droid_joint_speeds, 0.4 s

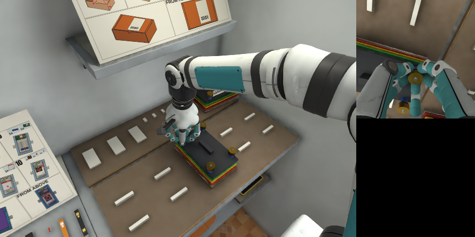R joints -3 10 104 0 65 40, 547 26 105, 0 0 -100, 80 -60 1, 23, tips 0 -20 148, 18 -6 147, 12 16 148, -11 16 147, -18 -6 147. Torso joints 534. Base. Camera 186 309 648, 57 -42 -70, -60 -80 -1

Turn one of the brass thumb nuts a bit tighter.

[0.00, 0.00, 0.00, 0.00, 0.01, 0.24, 0.97, 0.000, 0.056, -0.031, -0.063, 0.020, -0.049, -0.038, -0.055, -0.049, 0.038, -0.051, -0.047, 0.061, 0.021, -0.047, 0.000, 0.000, 0.000, 0.000]
